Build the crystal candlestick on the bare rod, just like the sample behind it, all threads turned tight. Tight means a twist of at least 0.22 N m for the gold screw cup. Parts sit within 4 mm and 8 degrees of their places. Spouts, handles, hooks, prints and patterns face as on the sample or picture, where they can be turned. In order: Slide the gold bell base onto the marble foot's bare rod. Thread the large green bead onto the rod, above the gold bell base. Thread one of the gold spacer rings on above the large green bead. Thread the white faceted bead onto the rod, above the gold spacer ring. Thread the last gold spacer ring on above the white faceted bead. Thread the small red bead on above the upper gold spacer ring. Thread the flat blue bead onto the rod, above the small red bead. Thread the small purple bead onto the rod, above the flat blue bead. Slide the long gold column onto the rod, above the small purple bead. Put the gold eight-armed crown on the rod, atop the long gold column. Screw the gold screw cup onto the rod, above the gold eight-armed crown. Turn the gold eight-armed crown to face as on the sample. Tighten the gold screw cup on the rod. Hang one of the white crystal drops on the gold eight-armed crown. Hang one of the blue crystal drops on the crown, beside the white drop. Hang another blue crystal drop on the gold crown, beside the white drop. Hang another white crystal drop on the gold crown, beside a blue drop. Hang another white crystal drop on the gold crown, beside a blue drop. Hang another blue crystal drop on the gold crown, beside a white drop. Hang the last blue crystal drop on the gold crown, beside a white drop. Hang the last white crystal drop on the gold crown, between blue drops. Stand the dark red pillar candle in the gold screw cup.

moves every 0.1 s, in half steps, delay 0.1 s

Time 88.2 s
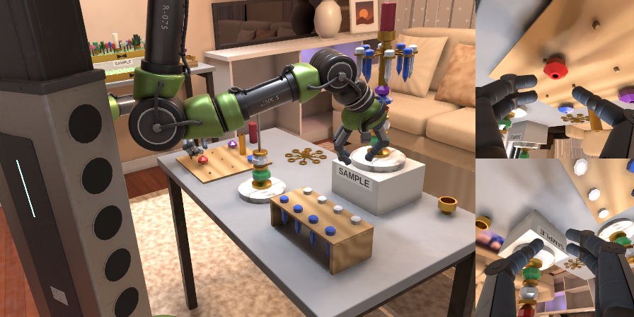C522 R564587456504594534401500512031t500476646i512524647m488524647e460549426 L463621564540591486530502595043t500531630i512470631m488471630e388552485

L498544499
L498538499
L498528499
L498522499
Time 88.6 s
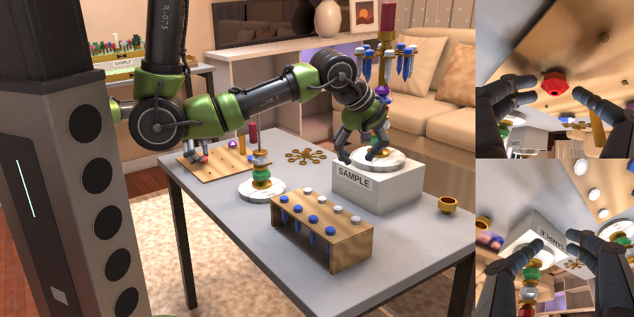C522 R564587457504594534401500512031t500476646i512524647m488524647e460549426 L463628564540591486531502595043t500531630i512470631m488471630e389552487

hold
hold
hold
Lt500495500i500504500m500504500
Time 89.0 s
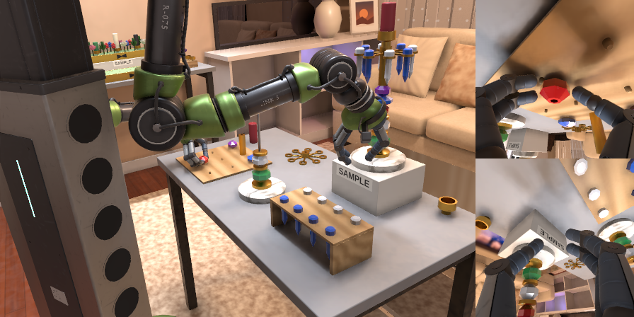C522 R564587456504594534401500512031t500476646i512524647m488524647e460549426 L463630564540591486531502595043t500531630i512470631m488471630e389552487

Lt500488500i500512500m500512500
Lt500488500i500512500
Lt500489500i500512500m500511500
Lt500497497i500503498m500501498
L502504501t500493494i500506496m500504497
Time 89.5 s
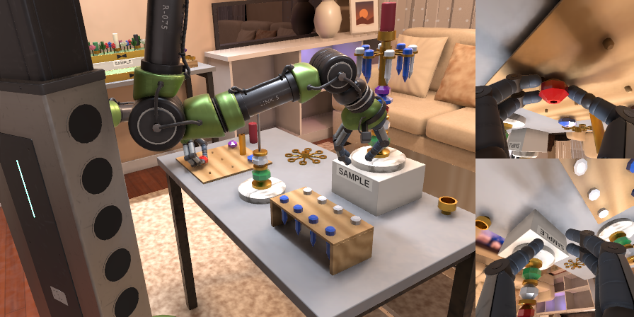C522 R564586456504594534401500512031t500476646i512524647m488524647e460549426 L463629564540591486531502595030t500524632i512475632m488477632e389552487

Lt500489491i500508494m500506495
Lt500493496i500506497m500505498
L500502500i500508497m500506498
Lt500494498i500509496m500508497
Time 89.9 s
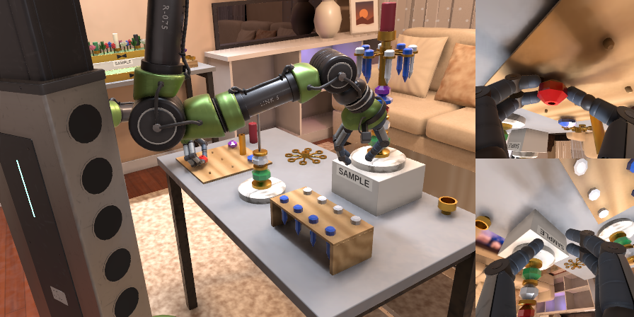C522 R564587456504594534401500512031t500476646i512524647m488524647e460549426 L463630564540591485531502595029t500522628i512475631m488476630e389552487

Lt500493497i500510496
hold
hold
L500476500
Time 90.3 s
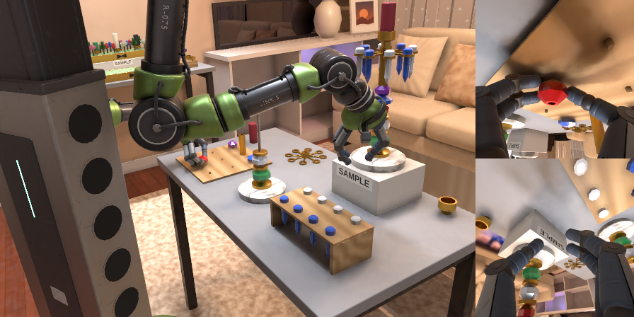C522 R564586456504594534401500512031t500476646i512524647m488524647e460549426 L463630564540591486531502595029t500522628i512475631m488476630e389552487

L501448498
L508410491500502500500
L514388476500506500500
L527372460500510500500
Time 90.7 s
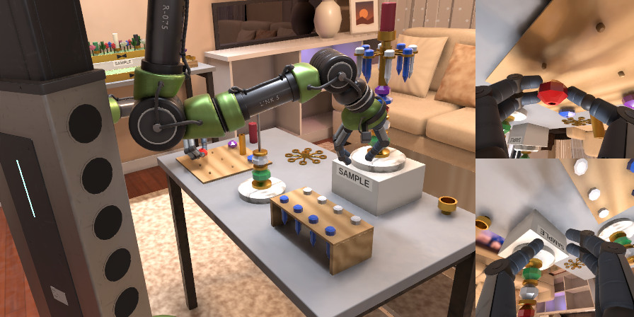C522 R564587457504594534401500512031t500476646i512524647m488524647e460549426 L464621563540591485531502595028t500522628i512477630m488476630e388552486

L537368447499512502500
L543370437499514502500
L548372433499516502500
L549372431497516501500
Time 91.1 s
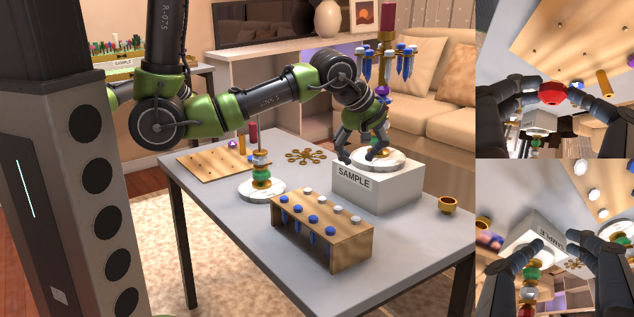C522 R564587456504594534401500512031t500476646i512524647m488524647e460549426 L469601555538591483537502593028t500522628i512477630m488476630e386552483

L550372429497518501500
L552372429497518501500
L553376427499518502500
L558382423499518502500
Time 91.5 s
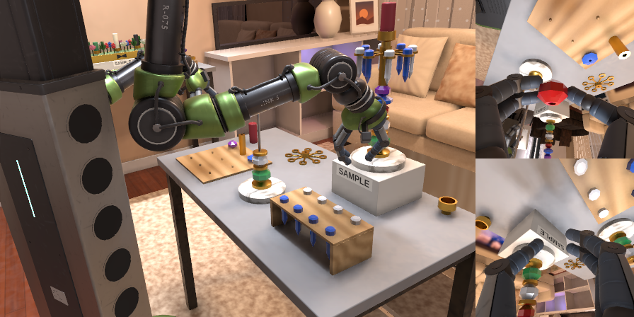C522 R564587456504594534401500512031t500476646i512524647m488524647e460549426 L478580544535591479546502589028t500522628i512477630m488476630e386552485

L565388419499518502500
L571398412496518502500
L579408407496518502500
L586422402496518502500
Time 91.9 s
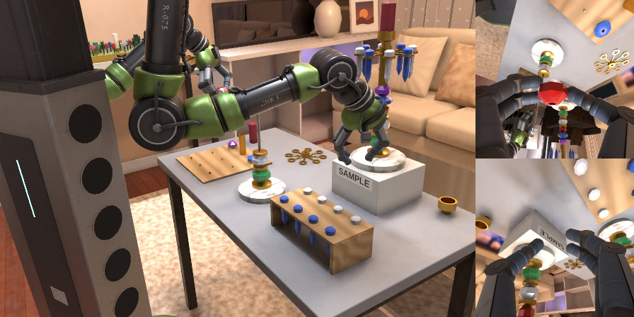C522 R564587456504594534401500512031t500476646i512524647m488524647e460549426 L488563532532592476554503584028t500522628i512477630m488476630e393552490

L593434399499516502500
L593450401499514502500
L588462407500512500500t500494498m500508497
L572478423
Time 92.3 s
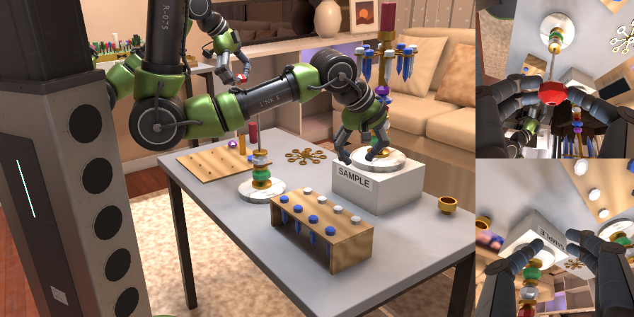C522 R564587456504594534401500512031t500476646i512524647m488524647e460549426 L502553516528592473561505579028t500522628i512477630m488476630e407551494

L554492441498506499500
L531500462
hold
L504502493
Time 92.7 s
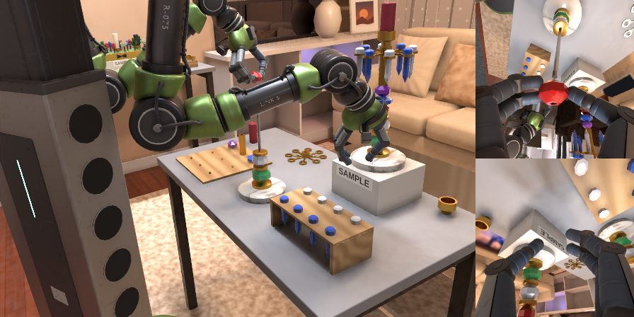C522 R564587456504594534401500512031t500476646i512524647m488524647e460549426 L511551507527592472563505577028t500523629i512478630m488477630e415549494

hold
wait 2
L497502501500494493500
L496502500499488486500
L495502501499484481500
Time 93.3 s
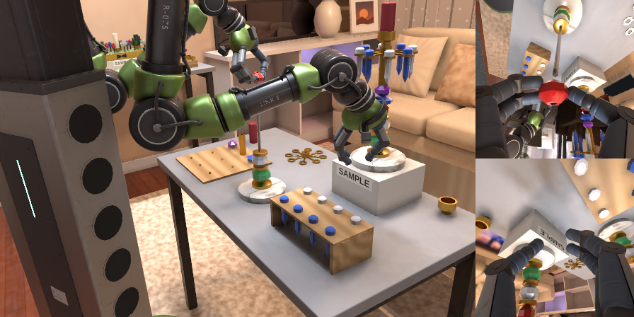C522 R564587456504594534401500512031t500476646i512524647m488524647e460549426 L511551507528592471563505578028t500523629i512478630m488477630e415549494

L495502501499482478500
L496502500500480477500
L496502500500482477500
L496502500500486484500
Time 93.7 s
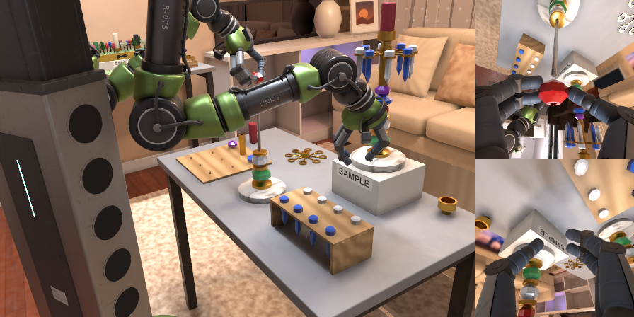C522 R564587456504594534401500512031t500476646i512524647m488524647e460549426 L511551507540588474556499583028t500523629i512478630m488477630e408551492

hold
L498502499
hold
hold
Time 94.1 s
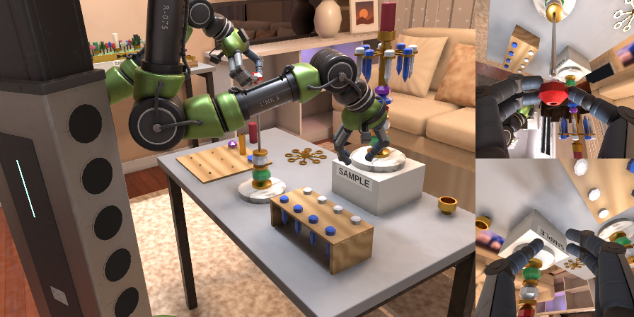C522 R564587456504594534401500512031t500476646i512524647m488524647e460549426 L511551508548585477550495586028t500523629i512478630m488477630e404551491

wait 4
L498506499501498498500
L498508499
L497510498501496498500
L496510500
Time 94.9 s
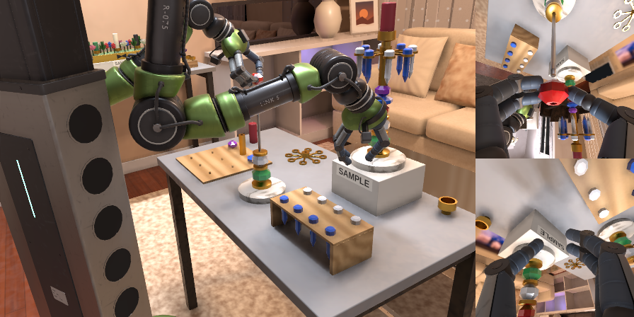C522 R564587456504594534401500512031t500476646i512524647m488524647e460549426 L511552508548584477550495587028t500523629i512478630m488477630e403551491

L496512500
L497514501
L498516499
L498516499
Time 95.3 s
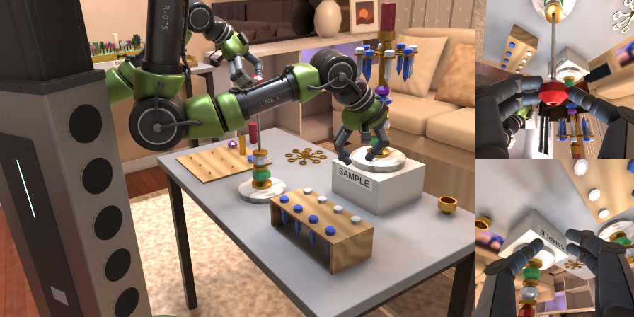C522 R564587456504594534401500512031t500476646i512524647m488524647e460549426 L511553508549584478548495587028t500523629i512478630m488477630e402552490

L498516499
L498512499
hold
hold
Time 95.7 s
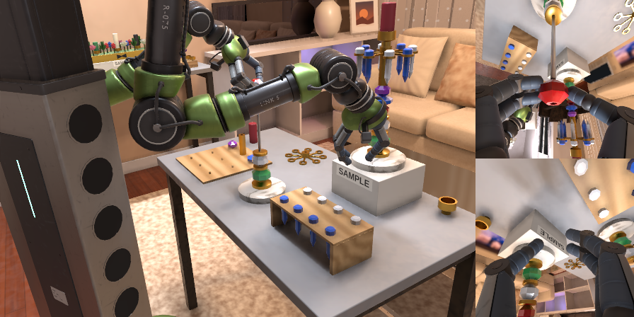C522 R564587456504594534401500512031t500476646i512524647m488524647e460549426 L511555508549584478548495587028t500523629i512478630m488477630e401552490

hold
hold
L497528498
L497558498
L498596499
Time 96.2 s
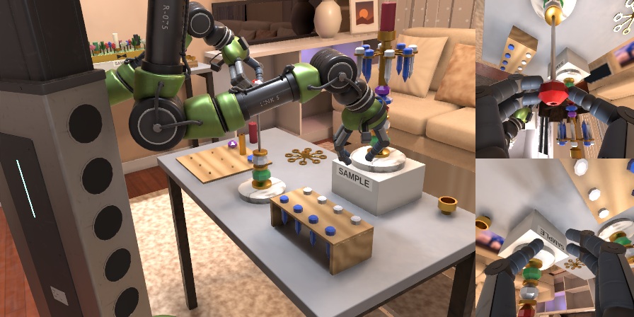C522 R564587456504594534401500512031t500476646i512524647m488524647e460549426 L511556508549584478548495587028t500523629i512478630m488477630e400552490

L498622499
L498640499
L497646498
L497636498t500491497m500508497
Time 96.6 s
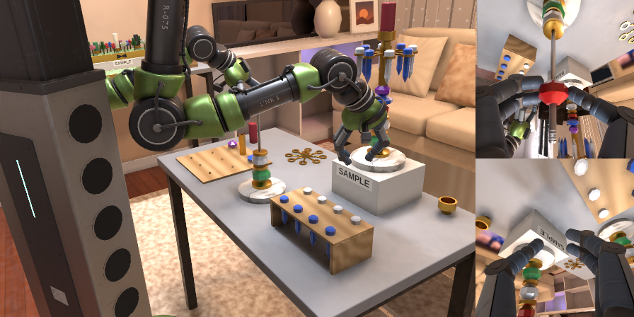C522 R564587456504594534401500512031t500476646i512524647m488524647e460549426 L512573508549584478549495587028t500523629i512478630m488477629e394552489

L497620498
L498594499
L497570501
L498548499
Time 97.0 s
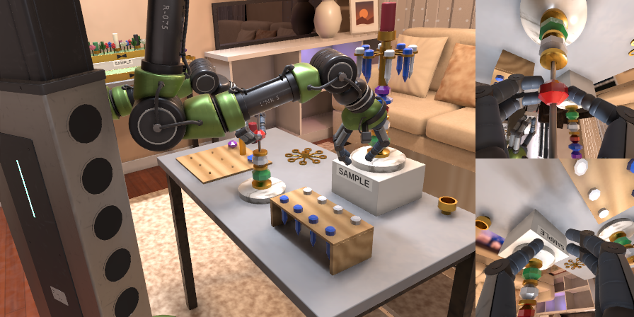C522 R564587456504594534401500512031t500476646i512524647m488524647e460549426 L512592507549584478549495587028t500523629i512478630m488478629e391552488

L497534498t500493497i500505498m500506498
L498522499t500498499i500502499m500502499
Lt500501500i500499500m500499500
Lt500502500i500498500m500498500
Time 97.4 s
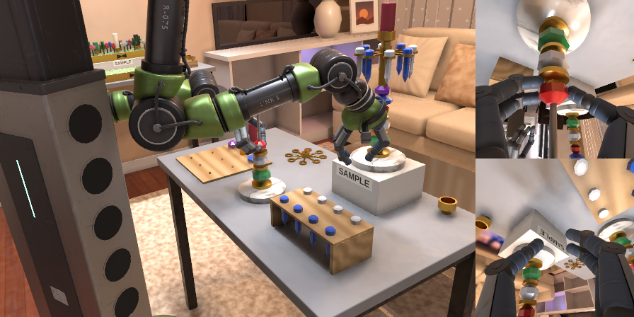C522 R564587456504594534401500512031t500476646i512524647m488524647e460549426 L512599507549584478548495587028t500523629i512478629m488477629e391552488

Lt500503500i500496501m500497500
Lt500504500i500495501m500496500
Lt500506500i500492502m500495501
Lt500504500i500492503
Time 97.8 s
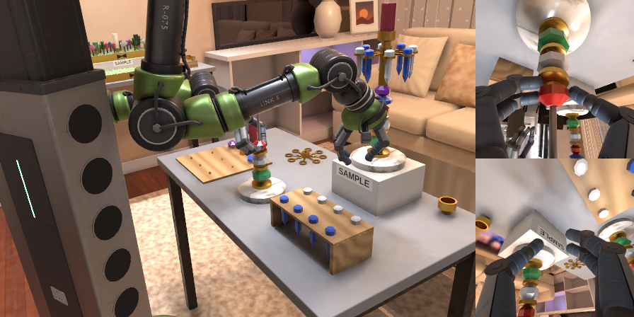C522 R564587456504594534401500512031t500476646i512524647m488524647e460549426 L512599507549584478548495587034t500526629i512477628m488474629e391552488

Li500493503
Li500498501
Li500501500
hold
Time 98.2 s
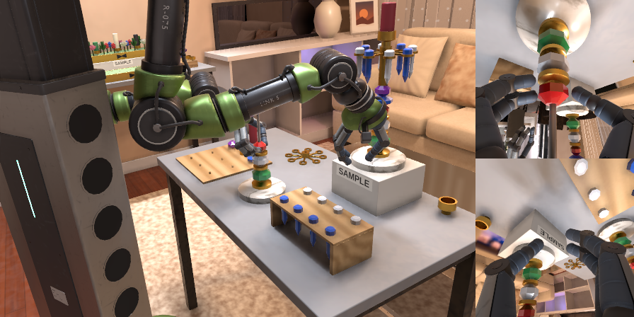C522 R564587456504594534401500512031t500476646i512524647m488524647e460549426 L512599507549584478548495587043t500530629i512470631m488471630e391552488

hold
L471492514
L444480530500498500500t500504502i500496502m500496502
L413470551499492502500t500506504i500495504m500494504
L393462566498484503500m500495504
L389466581497474505500
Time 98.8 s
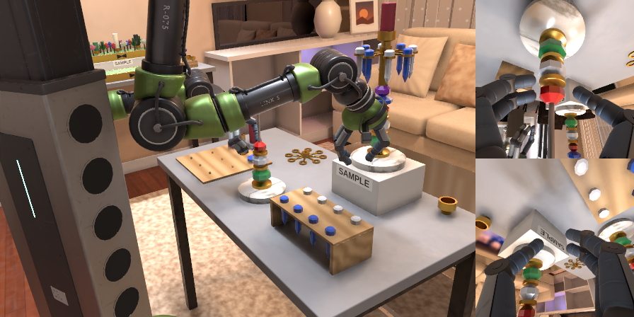C522 R564587456504594534401500512031t500476646i512524647m488524647e460549426 L505597511549584478547495588049t500533631i512467633m488468632e386552487

L400478595498468508500
L445508604497462510500
L496538608496460511500
L539562610496458511500
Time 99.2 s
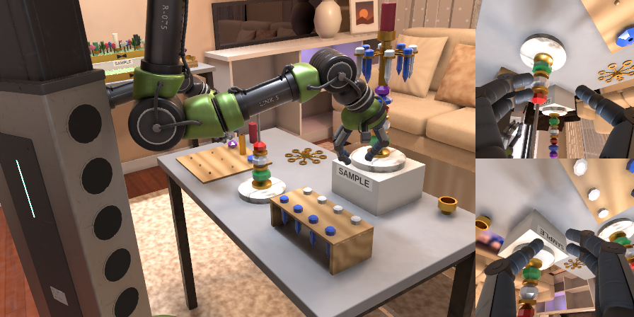C522 R564586456504594534401500512031t500476646i512524647m488524647e460549426 L490593525549586484534498594054t500536633i512465635m488465635e378552483

L563572612496458511500
L571574614496458511500
L571572614497460510500
L565568608498464508500
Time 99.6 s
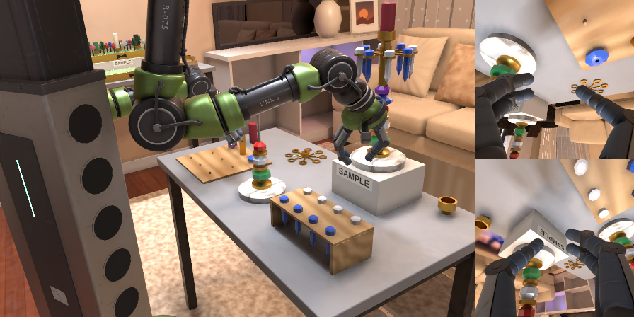C522 R564587456504594534401500512031t500476646i512524647m488524647e460549426 L497603543546588492512503599054t500536633i512465635m488465635e393552490

L554566598499468509500
L540560576
L527552553501486503500
L514536529
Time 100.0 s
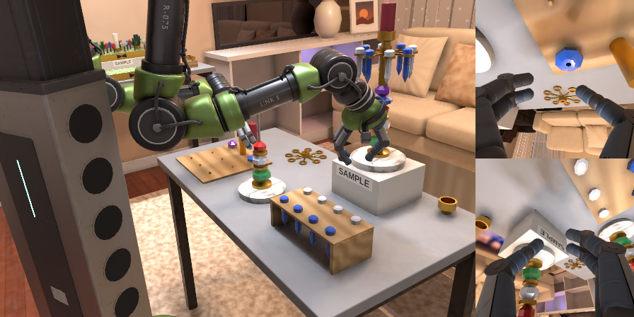C522 R564587456504594534401500512031t500476646i512524647m488524647e460549426 L507614559543590499494504600054t500536633i512465635m488465635e410550500

hold
L501508503500500500500
hold
hold
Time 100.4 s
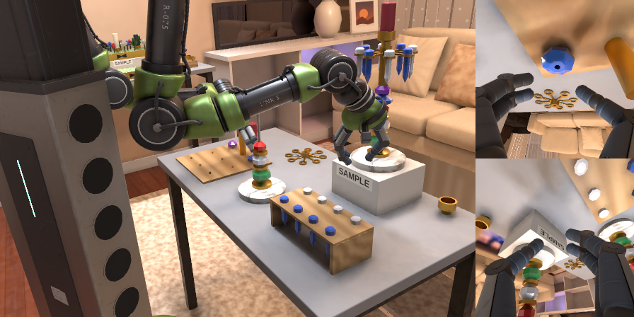C522 R564587456504594534401500512031t500476646i512524647m488524647e460549426 L509618563543590500491504600054t500536633i512465635m488465635e414548502

hold
L498518499
L498536499
L498548499
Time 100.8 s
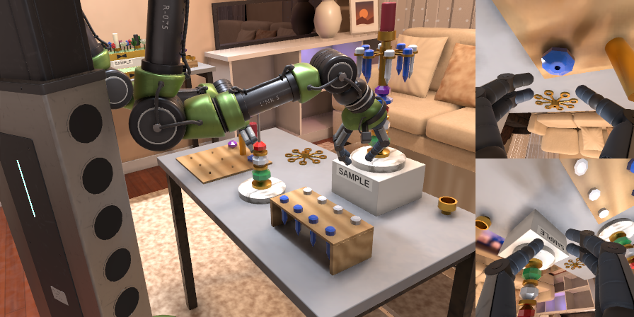C522 R564587456504594534401500512031t500476646i512524647m488524647e460549426 L509619563543590500492504600054t500536633i512465635m488465635e414548503

L500550500
L500546500
L498538499
L498528499
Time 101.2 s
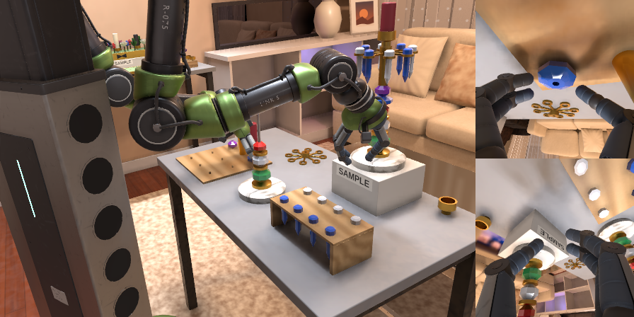C522 R564587456504594534401500512031t500476646i512524647m488524647e460549426 L509627563542591500492504600054t500536633i512465635m488465635e417547504

L498520499
hold
hold
L497508501
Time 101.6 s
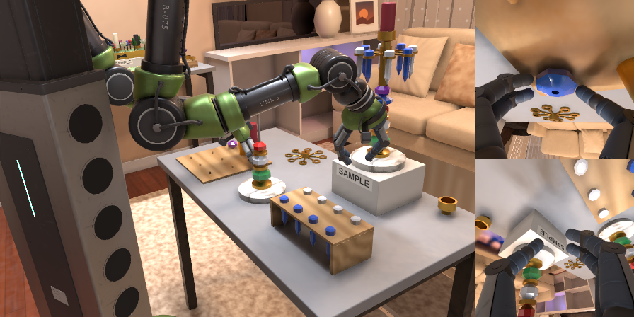C522 R564586456504594534401500512031t500476646i512524647m488524647e460549426 L509629563543590500492504600054t500536633i512465634m488465635e418547505

Lt500496496i500504496m500504496
Lt500488496i500512497m500512496
Lt500488497i500513497
Lt500501500i500499500m500499500
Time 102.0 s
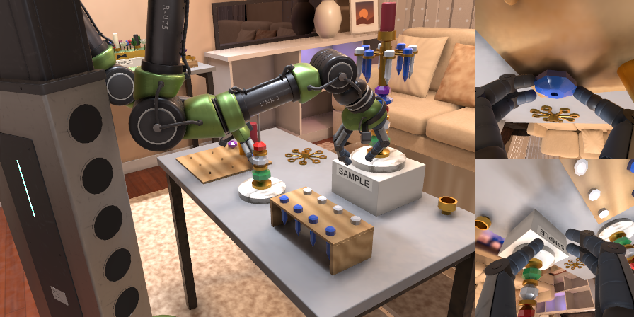C522 R564587456504594534401500512031t500476646i512524647m488524647e460549426 L509630563543590499492504600043t500531631i512469631m488472632e418547505

Lt500499499i500502499m500497500
Lt500494497i500506498m500500499
Lt500490496i500507498m500505499
Lm500505499
